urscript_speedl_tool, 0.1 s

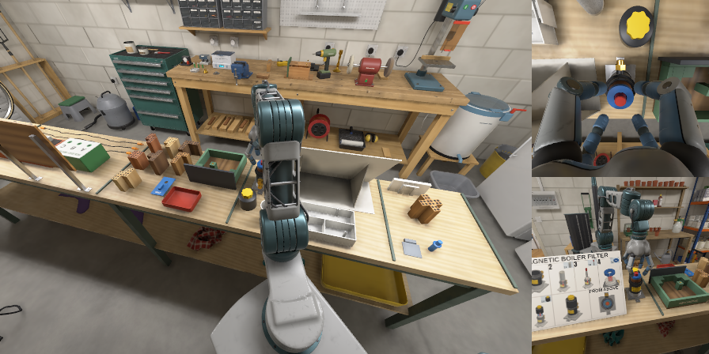R -12 547 663, 0 100 0, -52 0 86, 68, tips 0 -44 157, 44 0 158, 0 43 157, -44 0 158. Base. Camera 712, 0 71 71, 100 0 0

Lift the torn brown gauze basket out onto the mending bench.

speedl(in_tool([0.001, -0.001, 0.102, 0.00, 0.00, 0.00]), a=5)
rq_move(147)
set_thumb([0.000, 0.000, 0.000])
set_index([0.000, 0.000, 0.000])
set_middle([0.000, 0.000, 0.000])
set_ring([0.000, 0.000, 0.000])
set_base([0.000, 0.000, 0.00])
